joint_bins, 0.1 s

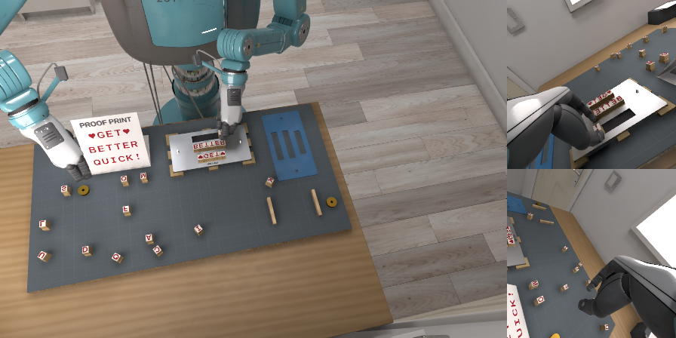R joints 38 54 -22 120 58 -80 15, 483 -271 184, 0 0 -100, 91 42 0, 10, tips 15 29 125, 15 64 125, 7 43 74. L joints 11 13 -44 130 -8 -89 52, 369 35 57, 0 -24 -97, -100 -2 1, 11, tips 15 -29 124, 15 -66 126, 6 -45 63. Torso joints 295. Base. Camera 868 -30 876, -41 14 -90, 22 97 5

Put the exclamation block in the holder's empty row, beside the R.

128 128 128 128 128 128 128 27 128 128 128 128 128 128 128 128 128 137 128 126 125 126 118 137 31 128 128 128 128 128 128 128 128 129 128 128 128 128
